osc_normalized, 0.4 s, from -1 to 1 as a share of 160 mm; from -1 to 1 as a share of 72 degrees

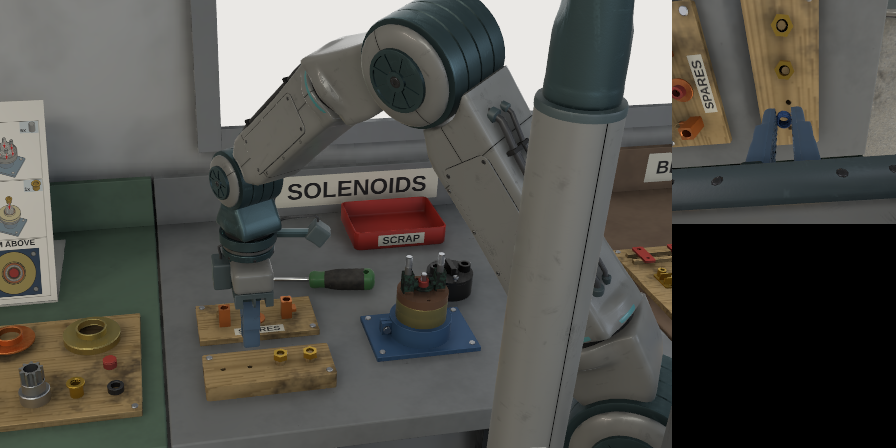R 397 359 72, 0 0 -100, -99 -14 0, 13. Base. Camera -546 326 730, 88 -7 -47, -6 -100 3

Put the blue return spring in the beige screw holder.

[-0.029, 0.086, -0.201, 0.000, 0.000, 0.000, 0.85, 0.000, 0.000, 0.000]
